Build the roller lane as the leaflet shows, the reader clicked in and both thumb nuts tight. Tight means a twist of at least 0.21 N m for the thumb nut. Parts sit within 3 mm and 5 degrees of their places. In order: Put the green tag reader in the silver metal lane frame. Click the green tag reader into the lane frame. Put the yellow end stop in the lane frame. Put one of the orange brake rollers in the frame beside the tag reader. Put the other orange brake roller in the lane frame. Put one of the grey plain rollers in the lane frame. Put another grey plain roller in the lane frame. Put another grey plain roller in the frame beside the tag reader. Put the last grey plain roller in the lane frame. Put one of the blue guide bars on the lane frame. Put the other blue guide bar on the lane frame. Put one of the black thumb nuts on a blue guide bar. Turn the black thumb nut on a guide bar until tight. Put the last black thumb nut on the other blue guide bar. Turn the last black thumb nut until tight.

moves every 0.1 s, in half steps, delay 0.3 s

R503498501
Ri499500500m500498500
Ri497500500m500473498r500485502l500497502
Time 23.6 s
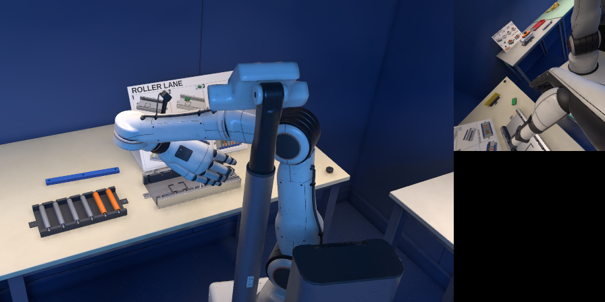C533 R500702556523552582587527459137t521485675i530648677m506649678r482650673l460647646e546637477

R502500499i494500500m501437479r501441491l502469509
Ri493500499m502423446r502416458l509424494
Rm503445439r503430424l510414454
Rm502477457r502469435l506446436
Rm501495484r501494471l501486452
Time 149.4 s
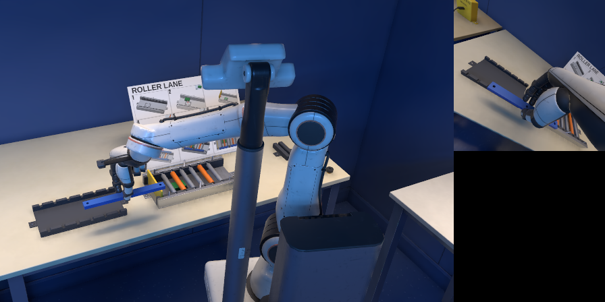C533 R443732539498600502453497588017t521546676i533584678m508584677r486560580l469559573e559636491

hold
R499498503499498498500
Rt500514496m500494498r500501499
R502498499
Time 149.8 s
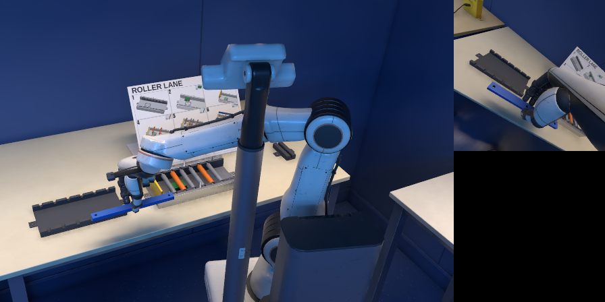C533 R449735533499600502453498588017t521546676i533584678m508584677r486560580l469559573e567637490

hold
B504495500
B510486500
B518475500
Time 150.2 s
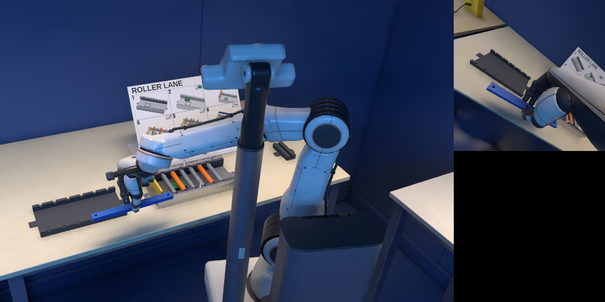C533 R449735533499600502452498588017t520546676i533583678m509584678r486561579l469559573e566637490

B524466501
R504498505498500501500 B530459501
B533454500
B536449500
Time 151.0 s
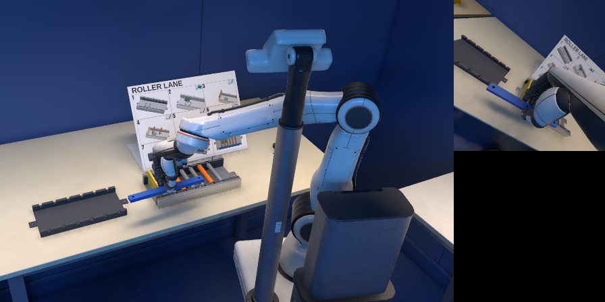C533 R471734555499600501452499588017t520546676i533583678m509585678r486561579l469559573e588637513

B526464500
B520472500
B513481500
B506491500
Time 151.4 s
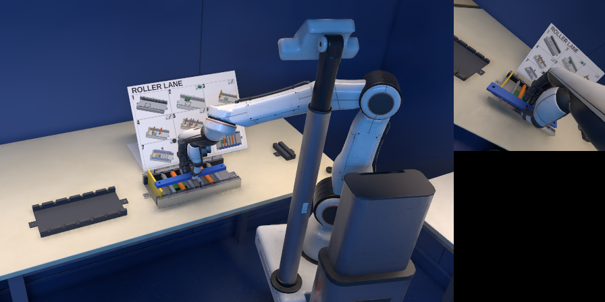C533 R490734576499600501451499587017t520546676i533583678m509585678r486561579l469559573e606637532

hold
hold
hold
hold
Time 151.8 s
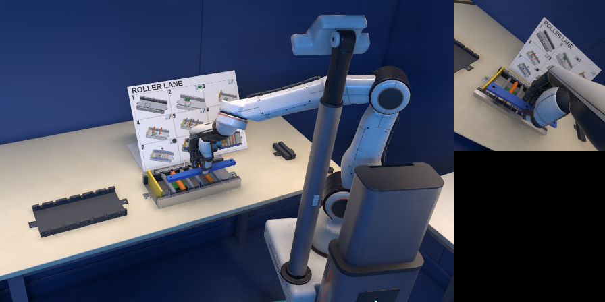C533 R496734582499600501451499587017t520546676i533583678m509584678r486561579l469559573e613637540

R503506501
R502512499500502500500
R504516498500504500500
R504516498498504501500
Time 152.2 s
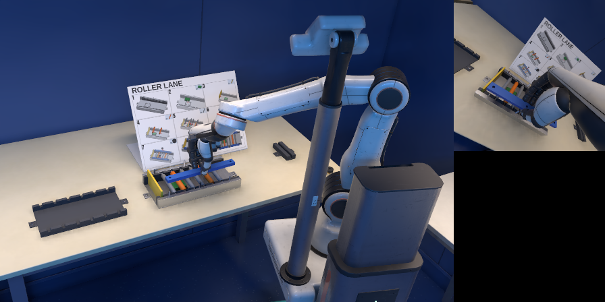C533 R495734582499600501451499587017t520546676i533583678m509584678r486561579l469559573e613637540

R502516499t503514497m500493497
R502514499500502500500
R504514498499502498500
R504516498
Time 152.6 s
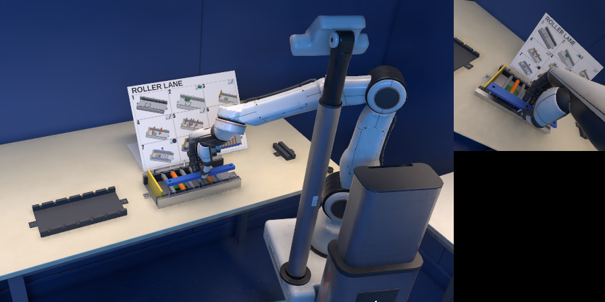C533 R496738581499600500453499589017t520546676i533583678m509584678r486561579l469559573e611637540

R503516501498502501500
R503512501
R503512501
R502512499
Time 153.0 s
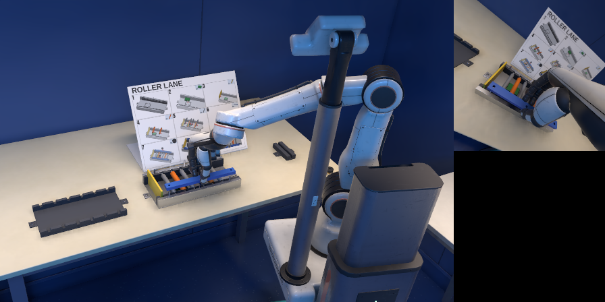C533 R496742581500600500454500589017t521546677i533583678m509584677r486561579l469559573e609636541

R502514499
R503514501
R503516501
R503520501
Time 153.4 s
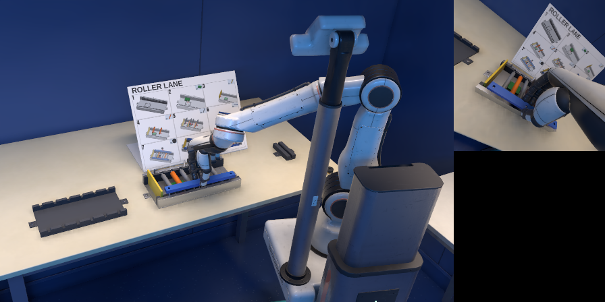C533 R496745581500600499455500589017t521546677i533583678m509584677r486561579l469559573e608636541

R504520500
hold
hold
R504498500
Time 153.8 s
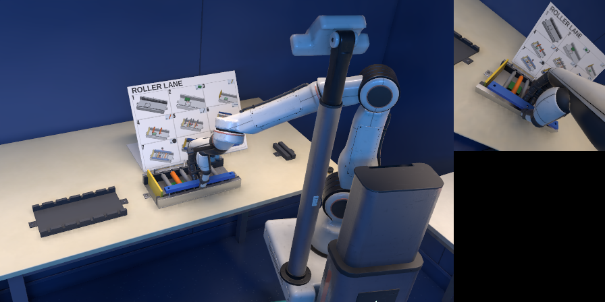C533 R495747581499600499455500589017t521545677i533583678m509583677r486561579l469559573e607636541

R504484500
R502474499
R502468499
R503478501
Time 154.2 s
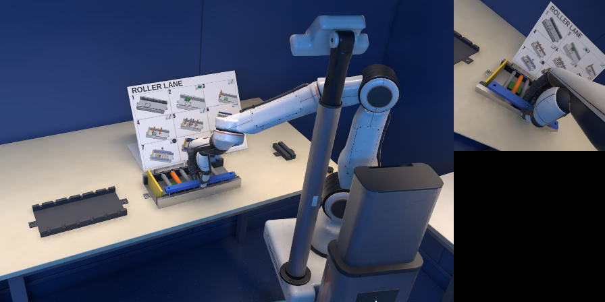C533 R496746581499600499455500589017t522545677i533583678m509584677r486561579l469559573e607636541

hold
Rt501515495
hold
hold
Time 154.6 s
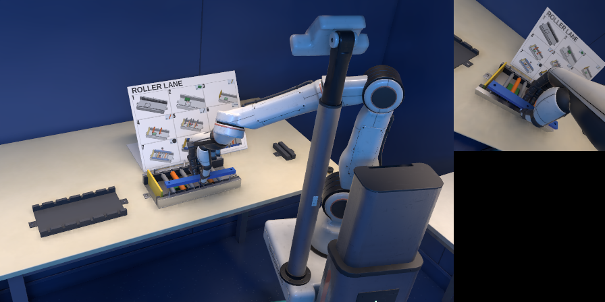C533 R496742581499600499455500589017t522545677i533583678m509584677r486561579l469559573e609636541

hold
hold
R501500502
hold
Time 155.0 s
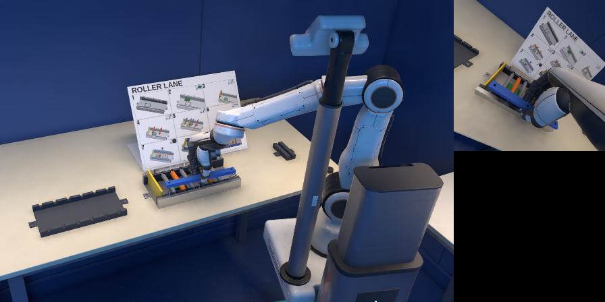C533 R496742581500600499455500589017t521545676i533583678m509584677r486561579l469559573e609636541

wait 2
R504502498508498499500
R504504494513498501500
R502508495509498500500
R502512499
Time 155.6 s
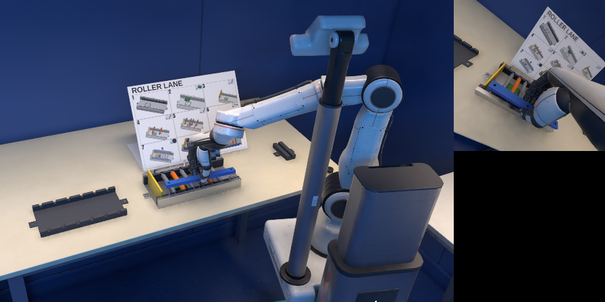C533 R495742581500600499455500589017t521545676i533583678m509584677r486561579l469559573e609636541

R503516501500500500500
R503514501
R502512499
R502512499
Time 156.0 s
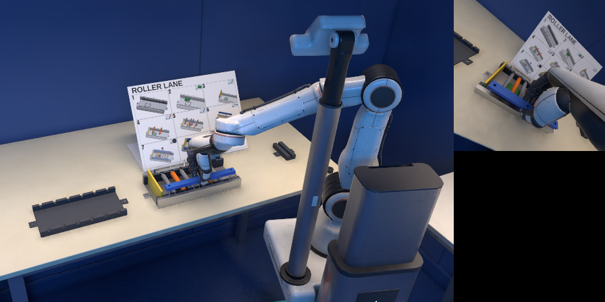C533 R496744581500600506454495589017t521545676i533583678m509584677r486561579l469559573e608636541

R503514501
R503512501
R503506501
hold
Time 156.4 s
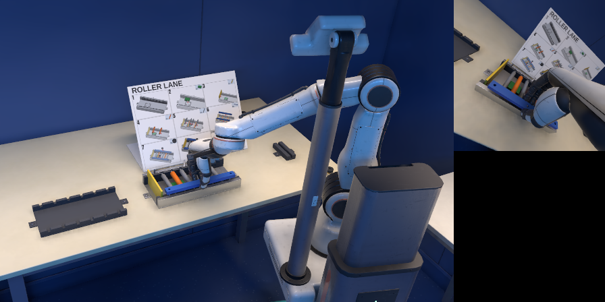C533 R496747580500600506454495589017t521545676i533583678m509584677r486561579l469559573e606636541

hold
Rt500511497i500495498m499496498
Rt500504499i500498499m500498499
Rt500499500i500501500m500501500
R502500499t500499500i499501500
Rt500498500i499502500m500502500
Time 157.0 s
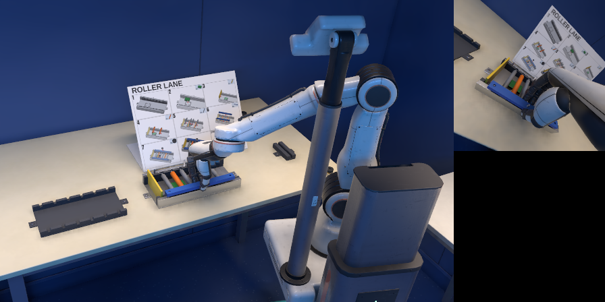C533 R496749581500600506454495589017t521545676i533583678m509584677r486561579l469559573e605636541

Rt500498500i500502500m500502500
R503498501t500494500i500507500m500507500r500499502l500499502
Rt500496500i501508500m500507500r500496504l500500504
Rr500497509l500499505
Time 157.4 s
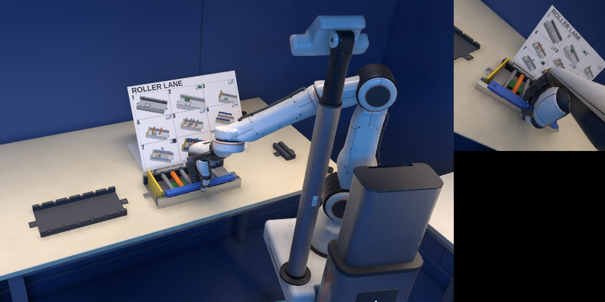C533 R496749580500600506454495589021t521543676i533585678m509586678r486561579l469559573e605636541

Rr500499506l501497508
R503494501r500500504
R503466503r500500503l501499503
R504440509m500501500r500500503l501500502
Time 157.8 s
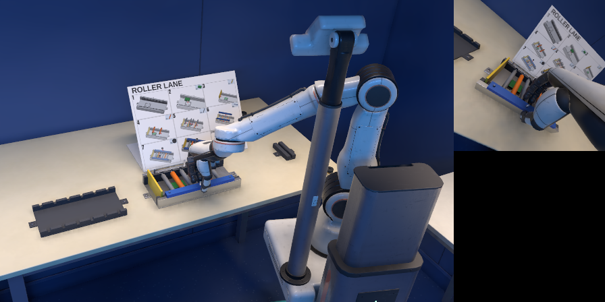C533 R496749580500600506454495589034t521539676i534593678m509593678r486557584l468559576e605636541

R515440539498498501500r500500503l501500502
R526458572497496499500r500500503
R535480592496494500500r500500503l500499502
R538490599
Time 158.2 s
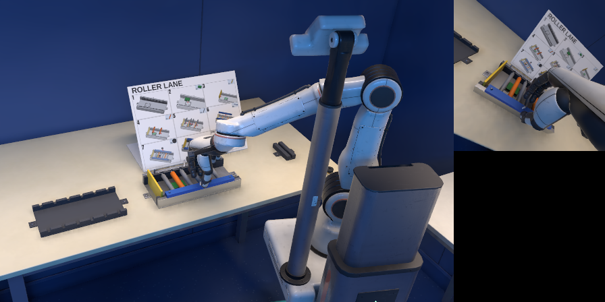C533 R496743581500600506454495589034t521538676i534594678m509594678r486557590l469556582e609636541

R543496601498496501500
R547498600499494503500
R554498596501494502500
R563498592501494502500
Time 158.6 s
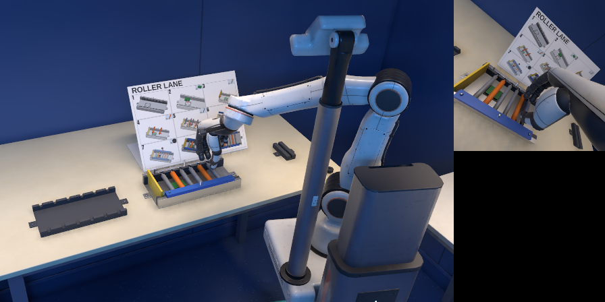C533 R503737599500600502451498587035t521538676i534594678m509594678r486557593l469555585e614637537

R571500586501494502500
R577500579502494499500
R583502572502494499500
R585502567502494499500
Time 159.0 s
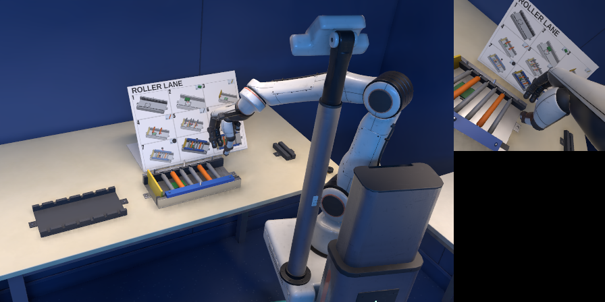C533 R512737618499600500446499584035t521538676i534594678m509594678r486557593l469555585e612637534

R591504567502492499500
R588504564502492499500
R584504570502492499500
R577504575502492499500
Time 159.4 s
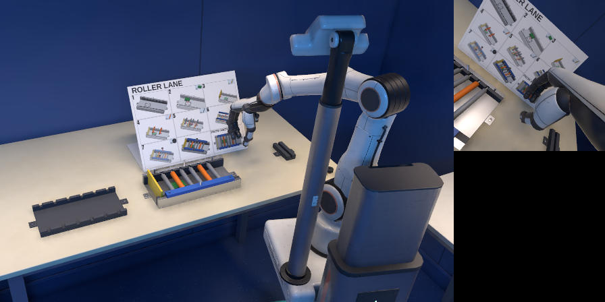C533 R529737635498600500442499581035t521538676i534594678m509594678r486557593l469555585e608637532

R566506580502494499500
R555508589502494499500
R537510597501496497500
R522510602501498497500
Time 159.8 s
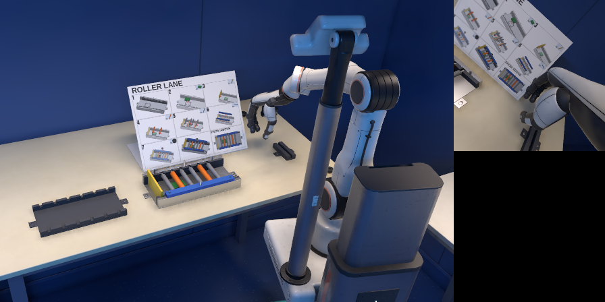C533 R547738650498600500437499578035t521538676i534594678m509594678r486557593l469555585e603636538

R503510604
R484512601
R471512601
R462510596
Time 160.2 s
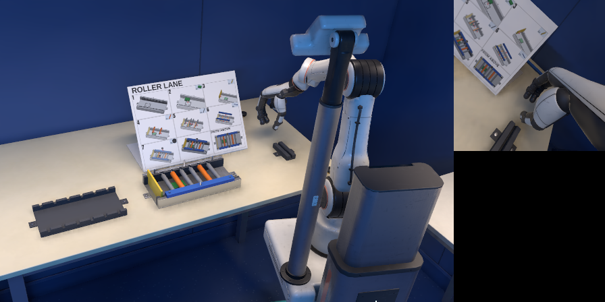C533 R558740674498600499433500575035t521538676i534594678m509594678r486557593l469555585e600638558

R456508597504502500500
R454510593504504500500
R454510588505506502500
R454510584505508502500
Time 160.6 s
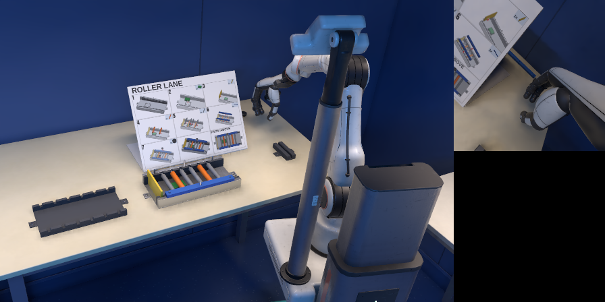C533 R553743696499600498433501575035t521538676i534594678m509594678r486557593l469555585e596645580

R456510572504512500500
R460510557504514500500
R462510552505514502500
R459510551505516502500
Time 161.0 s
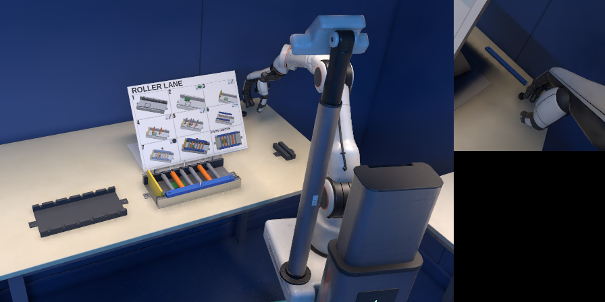C533 R544746717499600498436501577035t521538676i534594678m509594678r486557593l469555585e591657597

R458510549504518500500
R462510543504516500500
R476504524504510500500
R490498507
